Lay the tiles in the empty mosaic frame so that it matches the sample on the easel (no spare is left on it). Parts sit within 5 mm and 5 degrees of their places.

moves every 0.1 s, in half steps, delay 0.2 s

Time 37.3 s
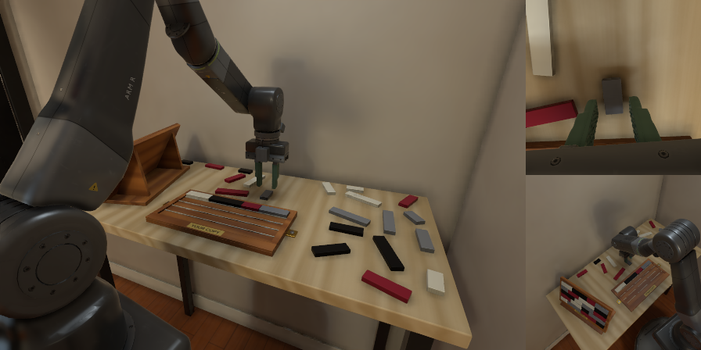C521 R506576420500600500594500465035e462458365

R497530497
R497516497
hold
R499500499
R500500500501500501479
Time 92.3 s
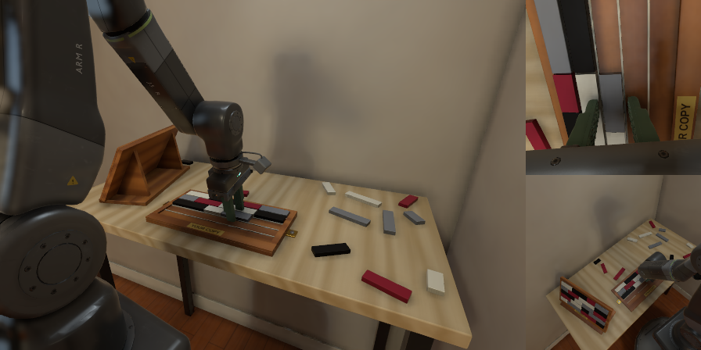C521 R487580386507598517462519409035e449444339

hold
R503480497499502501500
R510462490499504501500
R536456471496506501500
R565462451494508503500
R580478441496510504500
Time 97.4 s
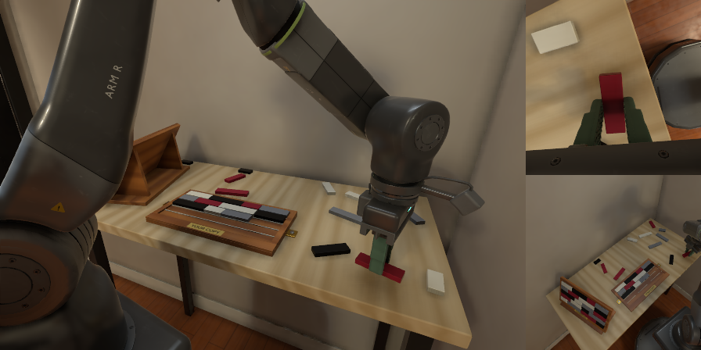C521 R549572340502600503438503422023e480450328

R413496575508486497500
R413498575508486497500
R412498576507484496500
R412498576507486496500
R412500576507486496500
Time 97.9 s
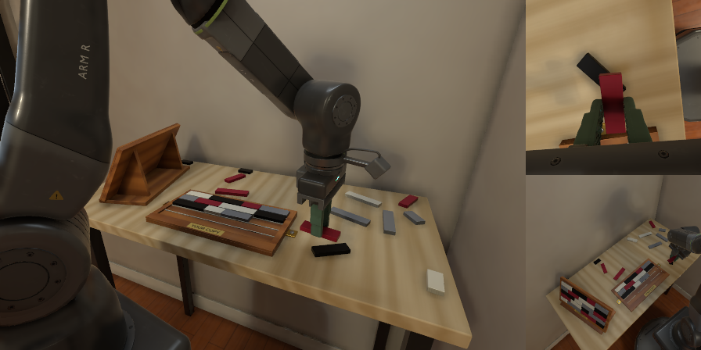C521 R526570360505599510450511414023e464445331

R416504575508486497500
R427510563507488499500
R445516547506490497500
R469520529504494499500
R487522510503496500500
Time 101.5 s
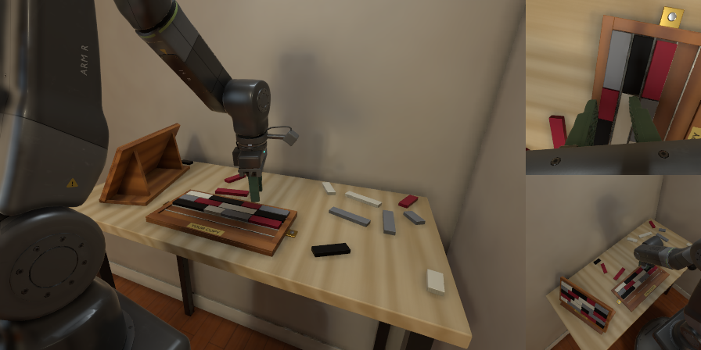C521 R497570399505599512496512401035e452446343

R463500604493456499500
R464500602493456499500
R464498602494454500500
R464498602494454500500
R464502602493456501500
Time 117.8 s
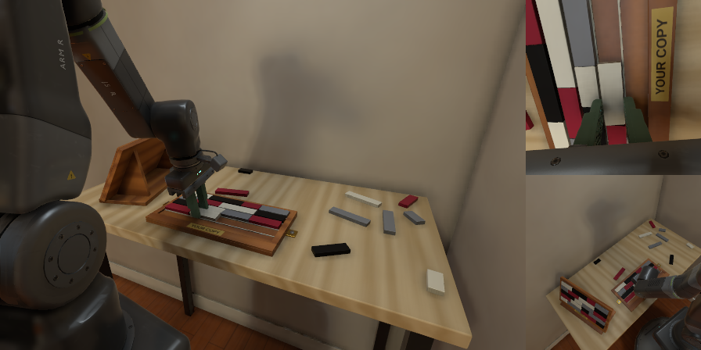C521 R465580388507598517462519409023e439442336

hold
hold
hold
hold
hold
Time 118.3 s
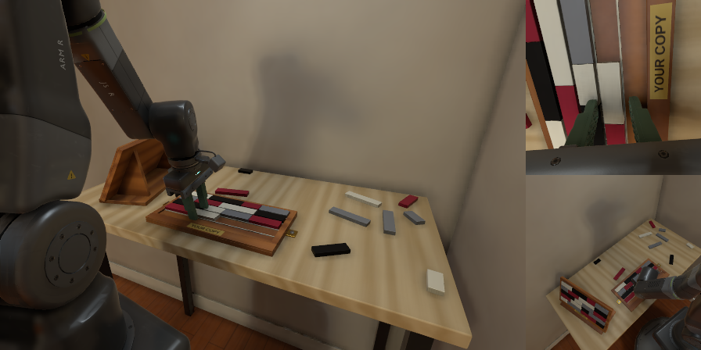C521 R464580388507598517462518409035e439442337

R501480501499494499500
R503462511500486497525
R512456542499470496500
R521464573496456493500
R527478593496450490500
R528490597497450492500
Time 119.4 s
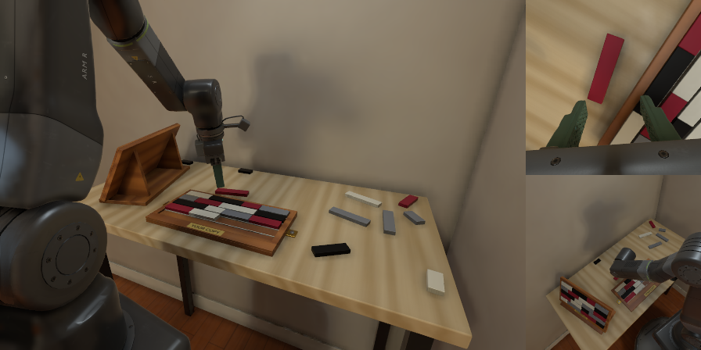C521 R474570423507598517530514406060e443448353

R527500599498448490500
R527498599498448490500
R528498597498450490500
R528500597498450490500
R527504593498450490500
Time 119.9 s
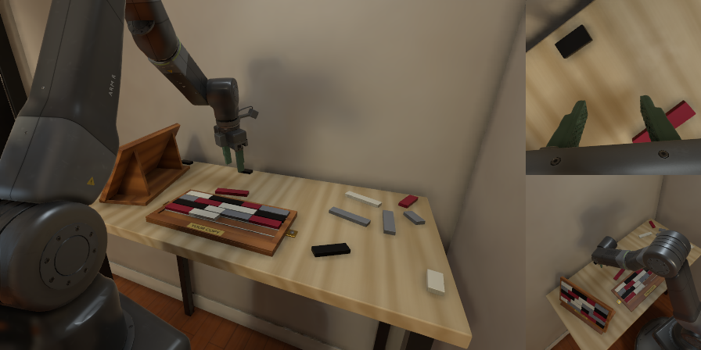C521 R481571448507598517568508427060e447456368

R521514576497458492500
R516520555499468493500
R509520528500478494500
R504516507500486497500
R500510497
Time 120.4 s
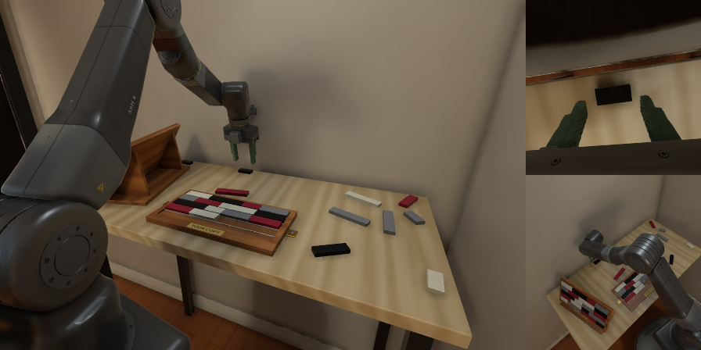C521 R487574468507598517590501457060e451469384

hold
hold
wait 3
R500496497
hold
hold
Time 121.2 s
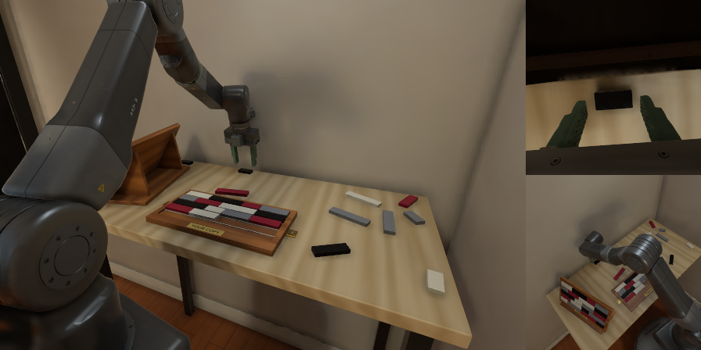C521 R487576469507598517592500461060e451471385

hold
R500516497
R499532496
R500530497
R500516497
R500506497
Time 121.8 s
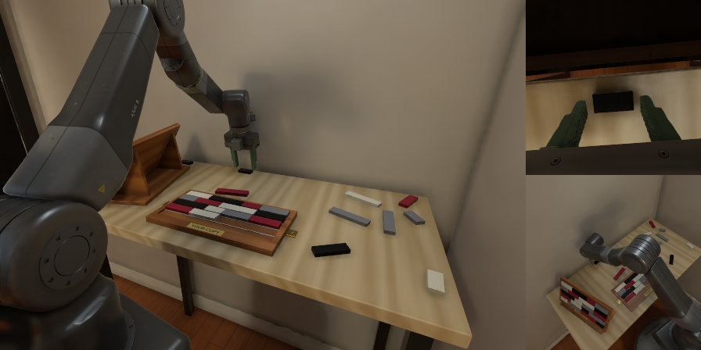C521 R486580468507598517592500461060e451472386

hold
hold
R500500497500500500479
hold
hold
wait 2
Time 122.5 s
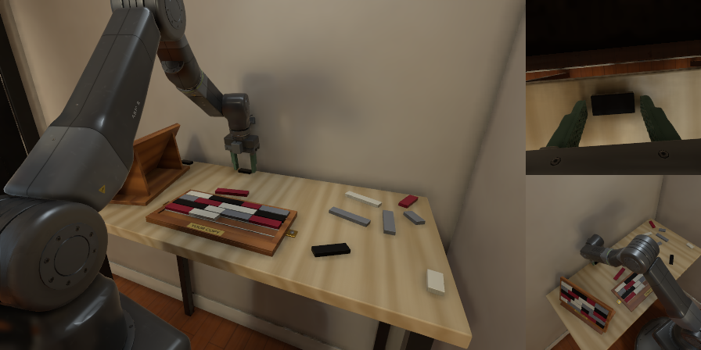C521 R486582468507598517592500461060e451473387

hold
hold
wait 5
R500480497503500500500
R500458489
R498444459503500500500
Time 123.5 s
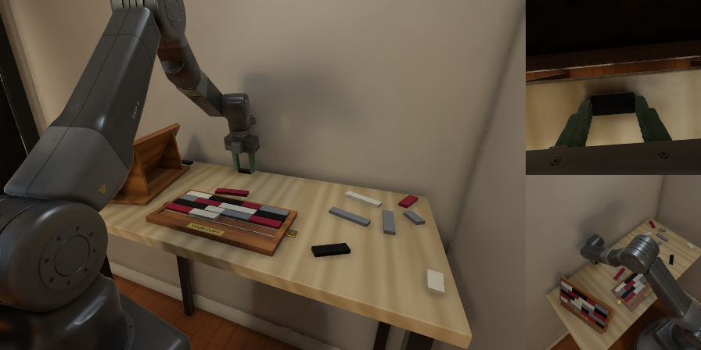C521 R486582468507598517592500461048e451473387

R496444426504500501500
R496462404
R496482393503500503500
R496496390503500503500
R496496390504500501500
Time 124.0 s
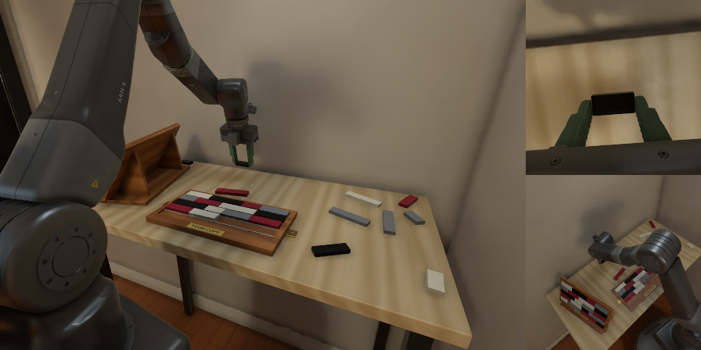C521 R486571452507598521592502461048e450461373

R493498390
R494498388501500501500
R496498390503500503500
R496498390504500501500
R494500388504500501500
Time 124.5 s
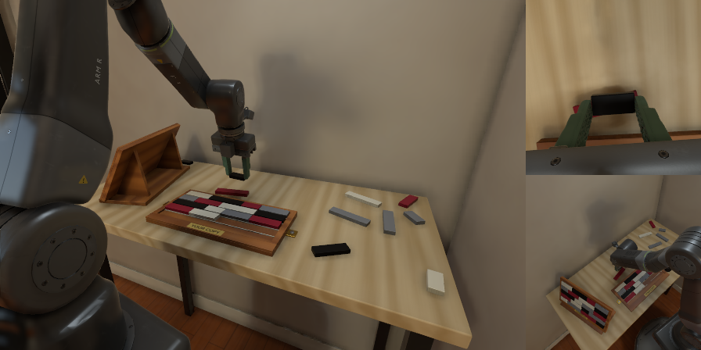C521 R484570420505597525592506461048e448447350

R494500388
R496500390501500501500
R496502393503500500500
R495508408503500500500
R496514429501500501500
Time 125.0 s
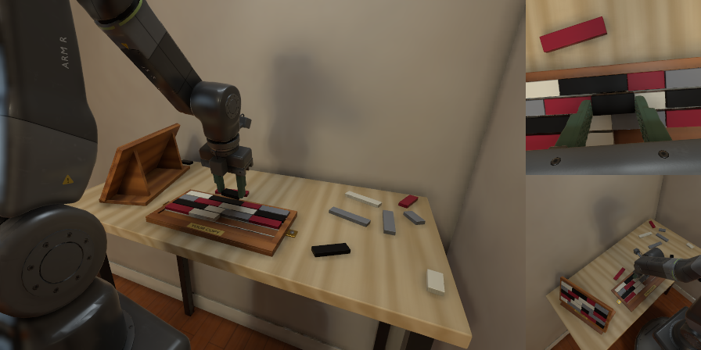C521 R483570393504596528592508462048e445442333

R498518462
R500520486
R500514497500500500500
hold
hold
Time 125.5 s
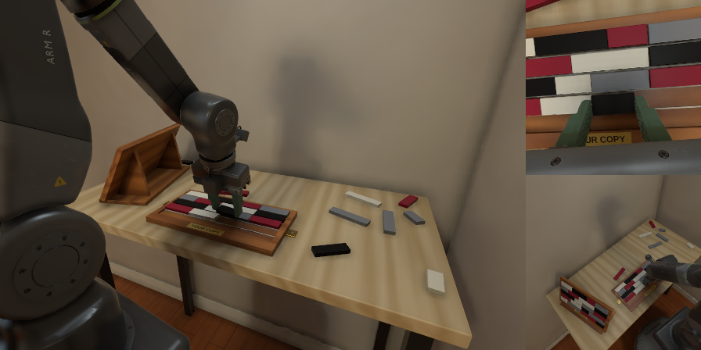C521 R483575381503595530592509462048e445441327

hold
hold
hold
R499500501
R500502503
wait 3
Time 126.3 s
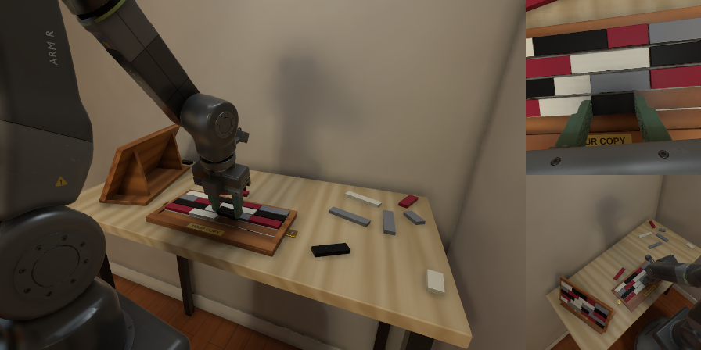C521 R483575381503595530592509462048e445441328

R496506499
R494514497
R496518499
R499516499
R497510497
R494504497500500500512
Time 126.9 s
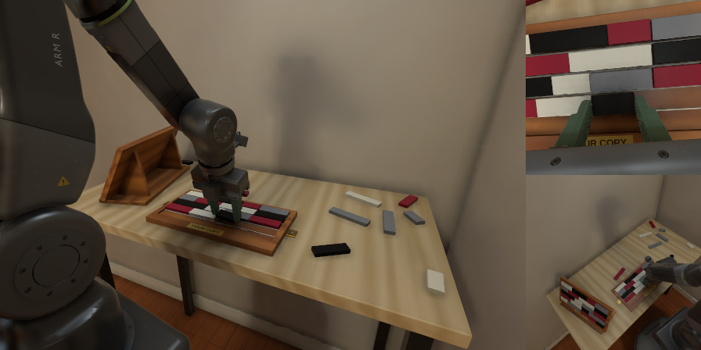C521 R482578381503595530592509462048e446442331

hold
hold
hold
hold
hold
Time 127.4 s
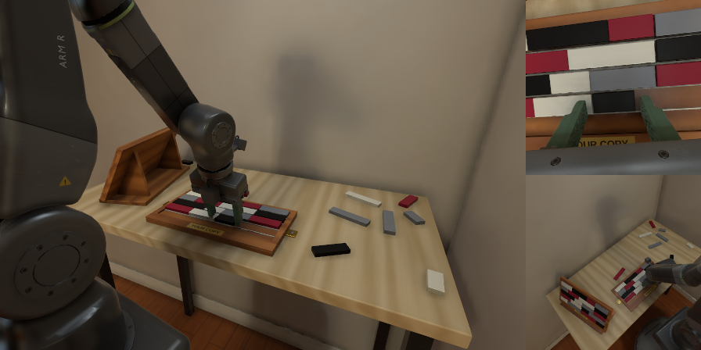C521 R481579380503595530592509462060e446442332

R504480499
R514462500499500501475
R547458501494500500500
R581468503492500500500
R599482505492498500500
R605494504492498500500
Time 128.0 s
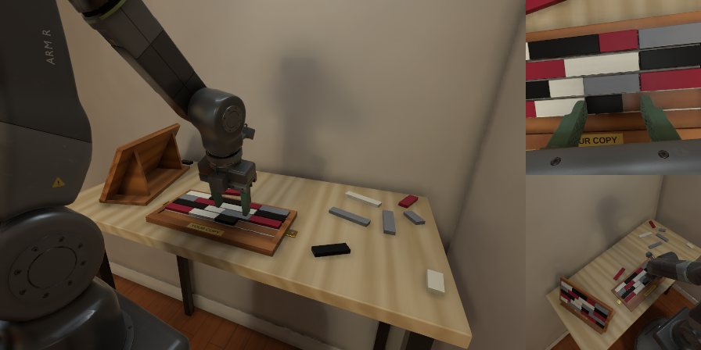C521 R491571381502596527592508462045e447441328

R605498504492498500500
R605500504490500499500
R605500504490500499500
R605500504490500499500
R606500503492498500500
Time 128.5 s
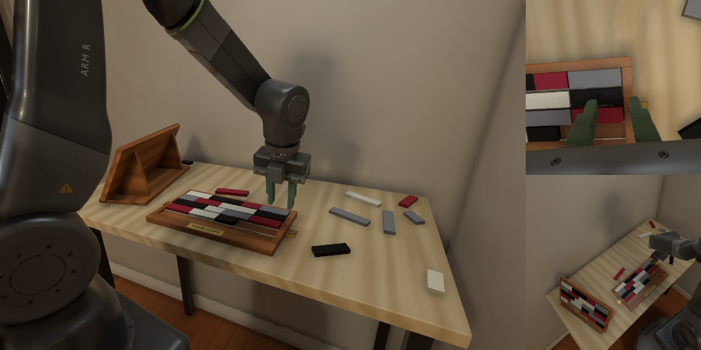C521 R516570382502598520592506462035e459445336

R605500504492498500500
R605500504490498499500
R603500503490500499500
R603500503492500500500
R602500505492498500500
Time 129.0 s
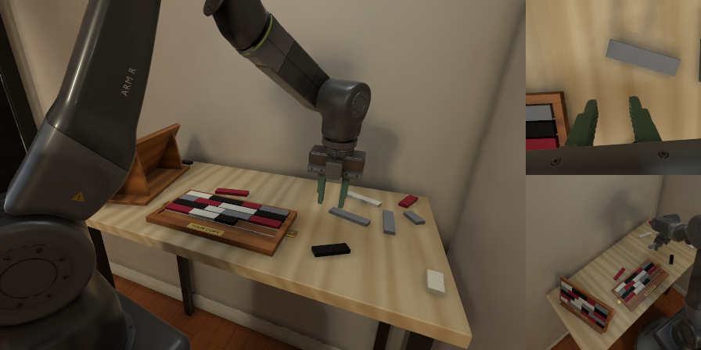C521 R545571383500599511593504464035e477453344

R602500504492498500500
R599504505493498499500
R583512500493500499500
R561520501493500499500
R533524501
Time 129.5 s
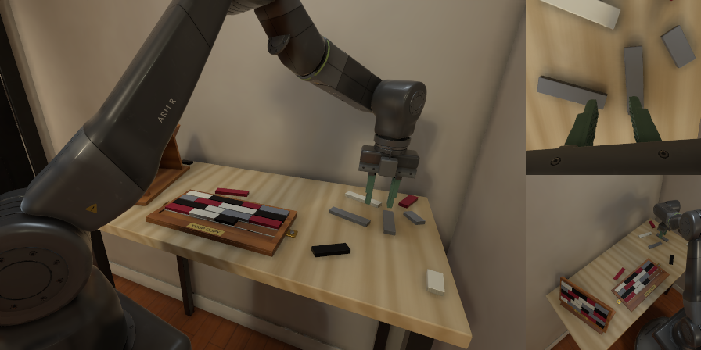C521 R573572384500600503594502465035e496467351

R508520500
R497510500
hold
R497500500
hold
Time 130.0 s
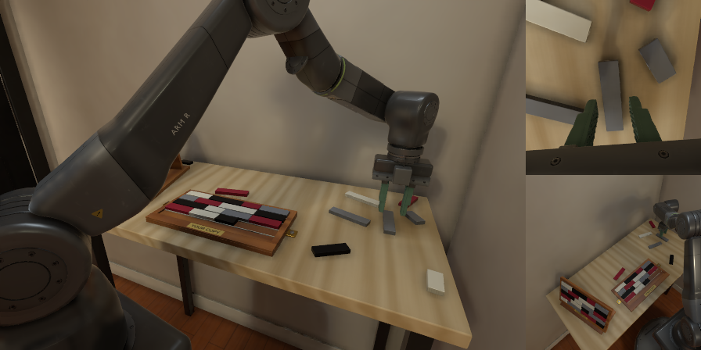C521 R579577384500600501593500464035e503474354

hold
hold
R497496500
R496496499
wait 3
R496514499499500501500
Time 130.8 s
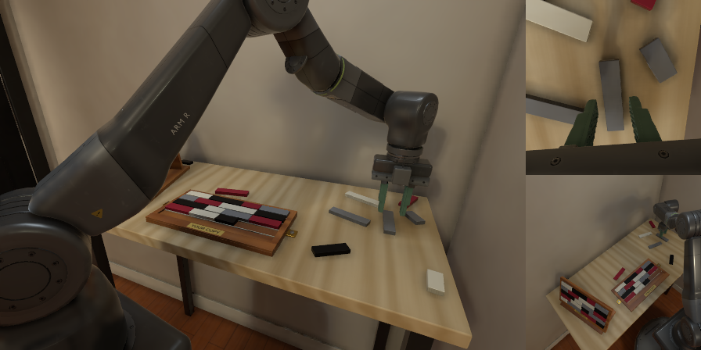C521 R579577384500600501593500464035e502474354

R493530499
R493530499
R496516499
hold
R499500499
R499498499500500497479
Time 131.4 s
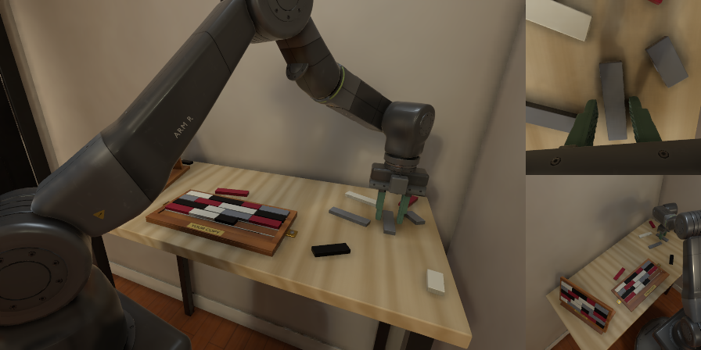C521 R578582384499600500593501464035e504476355

hold
R497498500500500500500
R497500500
hold
hold
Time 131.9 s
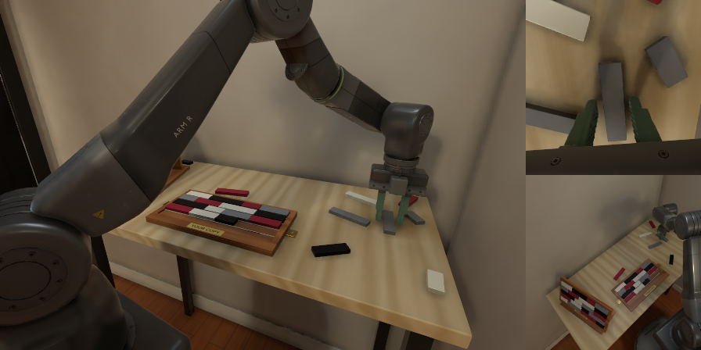C521 R578582384500600500593500464034e504476355

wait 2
R494478497500506500500
R486456497501518499500
R456442493504536499500
R422444491507550499500
R399460486507558499500
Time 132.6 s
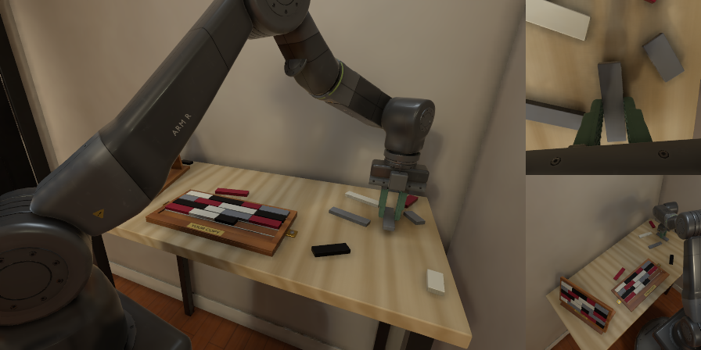C521 R577578384500600500591500459023e502474354

R390482484507560501500
R387496484507560501500
R387498484507560501500
R384498484509560503500
R384498484510560504500
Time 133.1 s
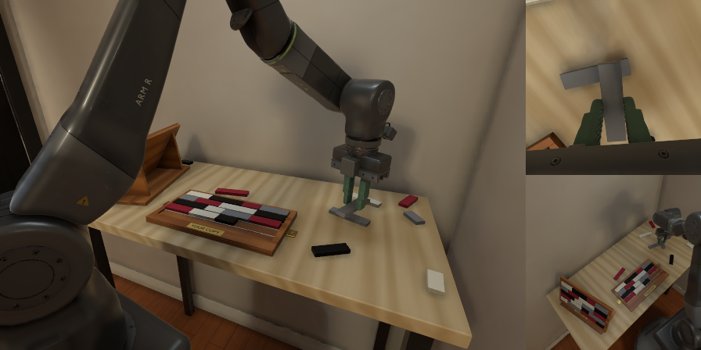C521 R552571381503600506559504419023e482456346

R385498483510560504500
R385498483509560506500
R387498484509558506500
R390502484510558507500
R407508487509550506500
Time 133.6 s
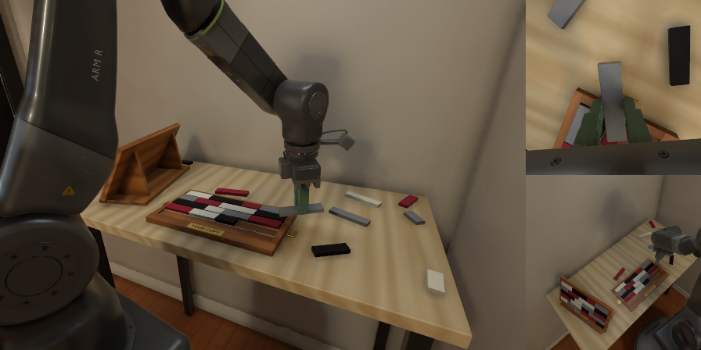C521 R518571376506599513501513401023e458444335

R429516489507540504500
R460520495506528506500
R486522497504518504500
R499514499
hold
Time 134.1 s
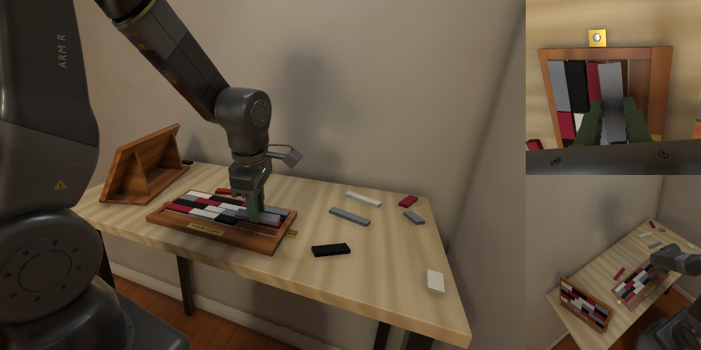C521 R500574374507598517466518408023e451442330

hold
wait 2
R500500500
hold
R500500500
hold
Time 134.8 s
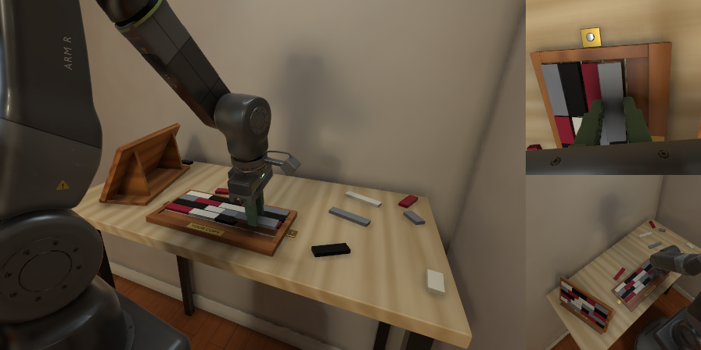C521 R500576373507598517462518409023e452442332

hold
R499506499
R497514500
R497518500
R497516500
hold
R497502497500500500512
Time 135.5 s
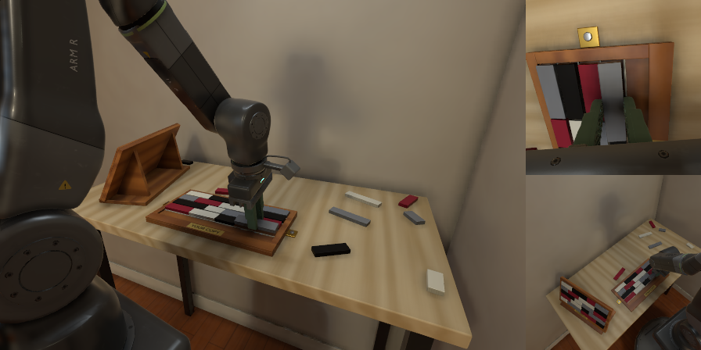C521 R499579374507598517462518409023e454443335

hold
hold
hold
hold
hold
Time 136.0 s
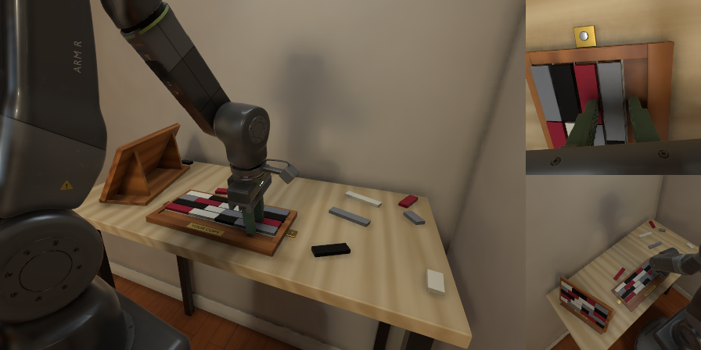C521 R499580373507598517462518409035e454444335

R503480497499496499500
R513462493497488497500
R541456478494472497500
R573464465493460496500
R591478458493454496500
R596492454490452496500
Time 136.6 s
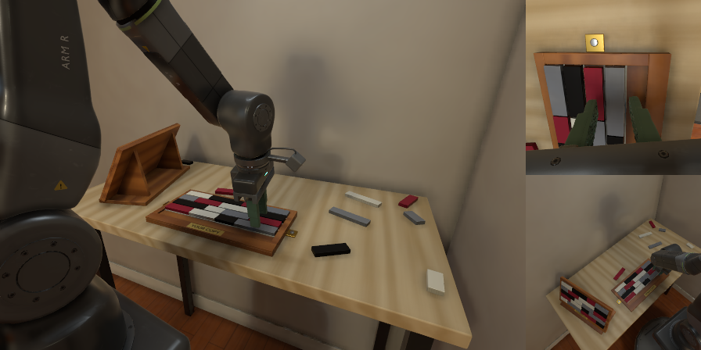C521 R505572370507599515476516404035e453442329

R596500454490452496500
R597502455491452497500
R597500455493452496500
R597500452493452496500
R594500452491452497500
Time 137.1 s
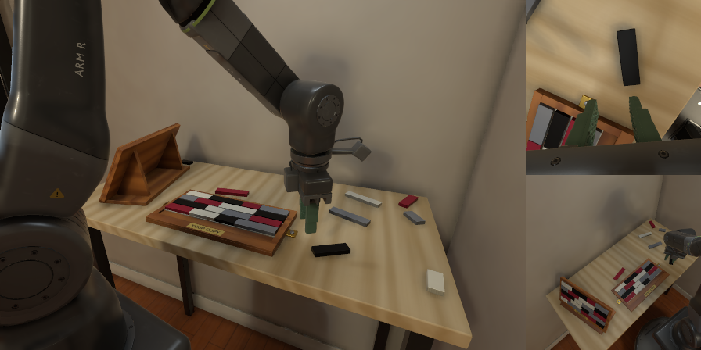C521 R528570360504599511516510402035e466445331

R596500454491452497500
R596500454491452497500
R596500454493452499500
R594502455493452499500
R590504457493452499500
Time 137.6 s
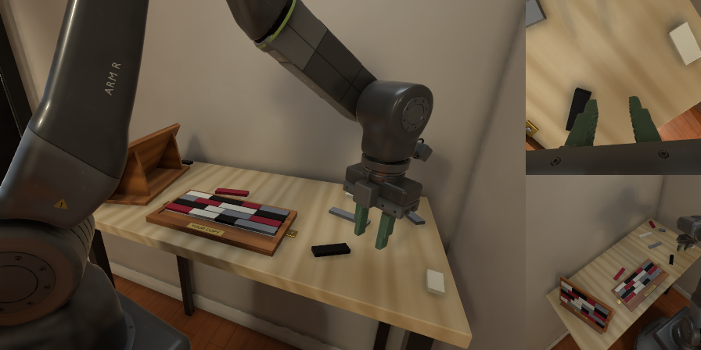C521 R555571347502600506557504418035e483452331

R575512464494460500500
R555520473497468500500
R530522484497478500500
R510520493499486499500
R499512499499494499500
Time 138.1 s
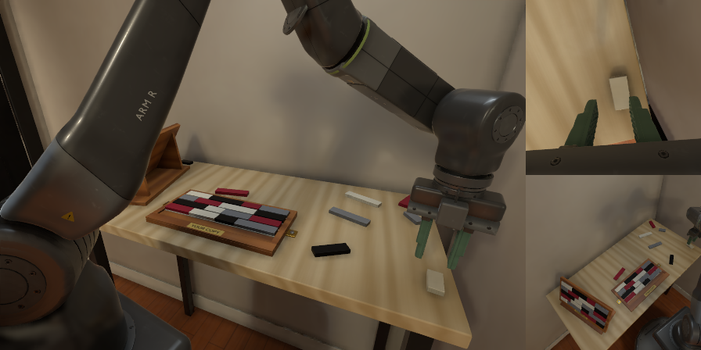C521 R576574337499600502584501446035e500463330

R497502500499498499500
hold
R497498500
hold
hold
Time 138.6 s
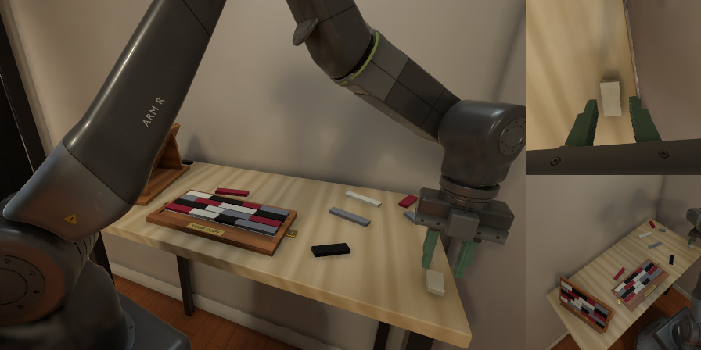C521 R578577336500600500588500452035e502464330

hold
R496496499
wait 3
R494506500
R490514499
R492520500
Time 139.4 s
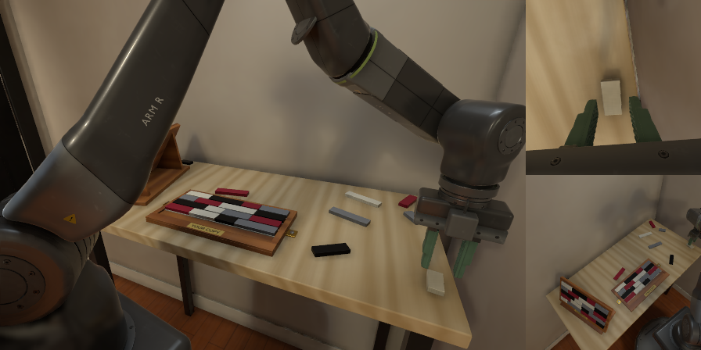C521 R578576336500600500588500452035e502464330

R494522500
R497518500
R499512499
R499506499
hold
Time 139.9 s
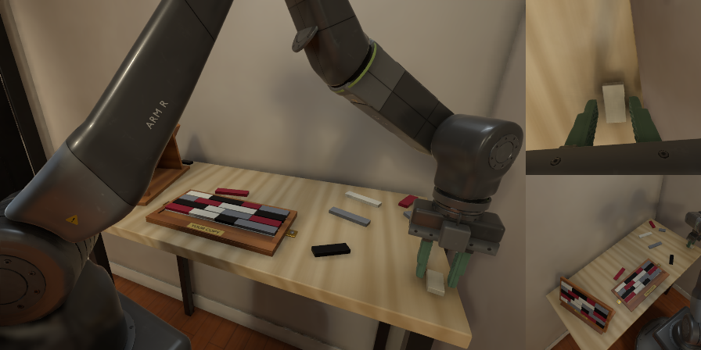C521 R577582336500600500588500452035e504466331

hold
R497498500500502500479
hold
hold
hold
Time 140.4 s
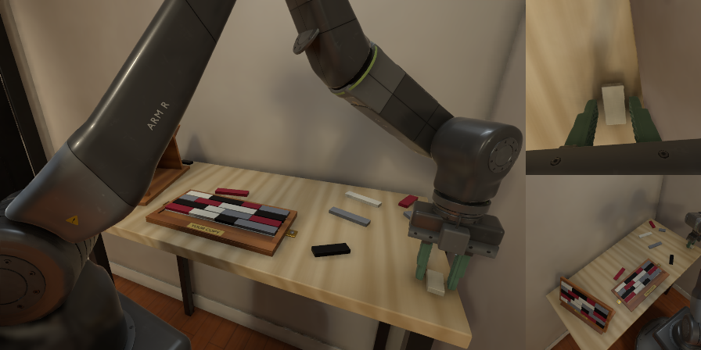C521 R577583336500600500587501451035e504466331

hold
hold
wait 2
R494478500501504499500
R487456504501508499500
R458442515501518499500
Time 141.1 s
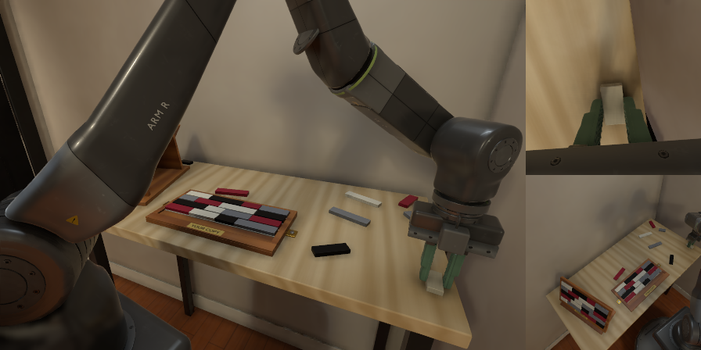C521 R577582336499600500587501451023e504466331

R427446529503528500500
R403462536503532500500
R396484541503532500500
R393496541504532501500
R392498542504532501500
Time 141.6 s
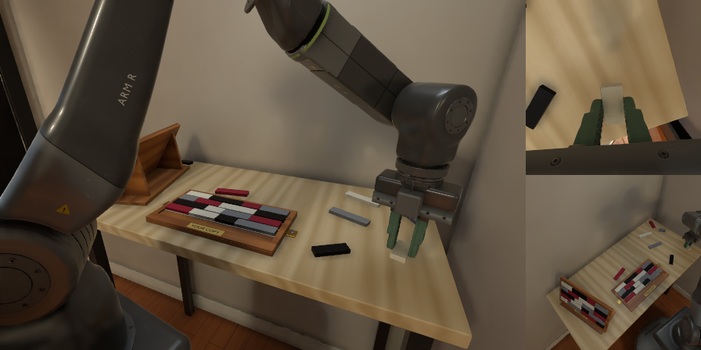C521 R560571343501600502575501433023e490456330

R392498542506532500500
R392498542506530500500
R392498542504530501500
R392498542504532501500
R392498542504532501500
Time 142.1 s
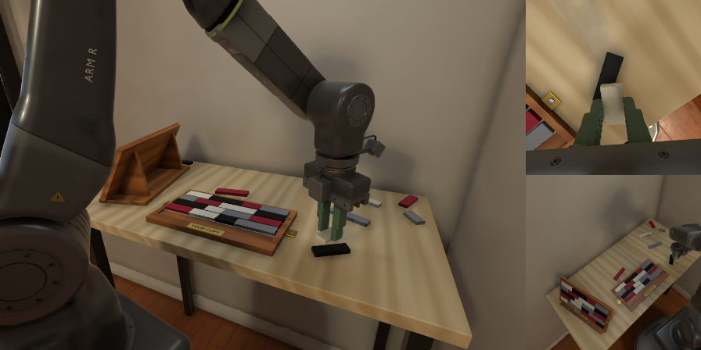C521 R532570354503600506552503415023e470447331

R392498542506532503500
R393498544506532503500
R393500544506532503500
R393500544506532503500
R393498544506532503500
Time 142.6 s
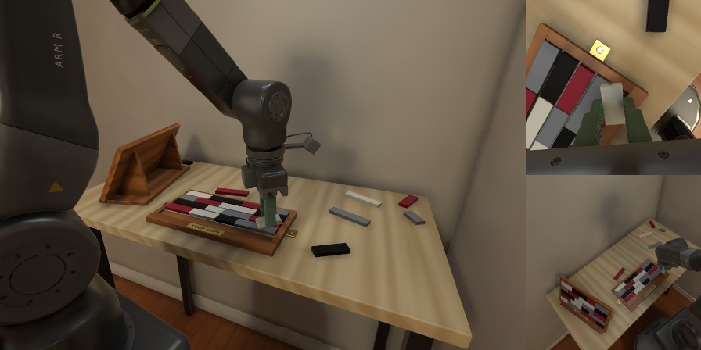C521 R500570367504600508521507403023e449441327

R393498544506532503500
R393498544507530504500
R393500544506530506500
R393500544506532506500
R393500544506532506500
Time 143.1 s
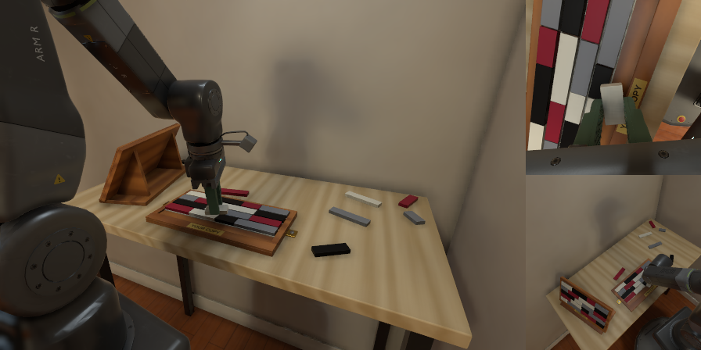C521 R472570378506599511492512401023e439440322

R394502542507530504500
R411510536504526504500
R432516529504522504500
R462520519503514503500
R483520509501508501500
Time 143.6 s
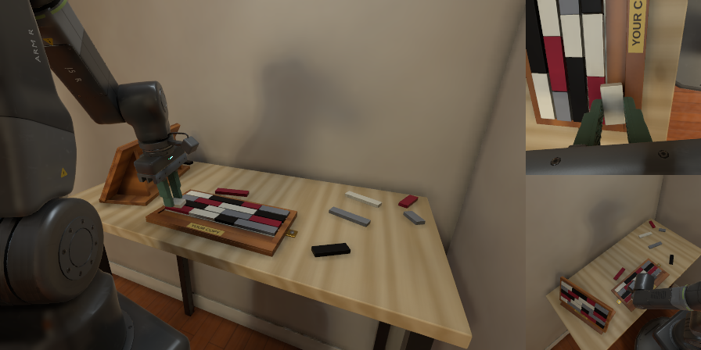C521 R447572388507599514466515407023e434440326

R497512503501504501500
R500504500
hold
hold
hold
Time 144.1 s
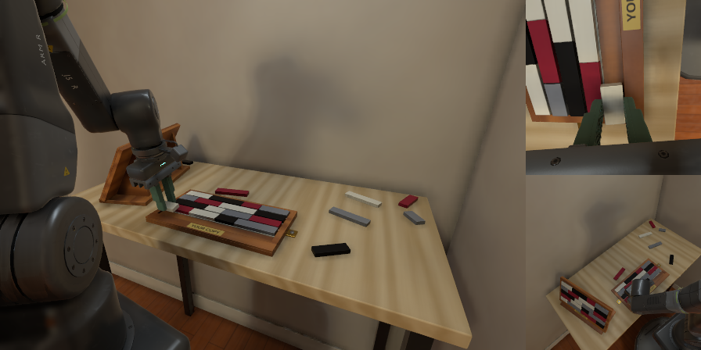C521 R445575389506599515462516409023e433441329

hold
R503500500
R504500501
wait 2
R501500499
hold
R500504500
R500512500
R500516500
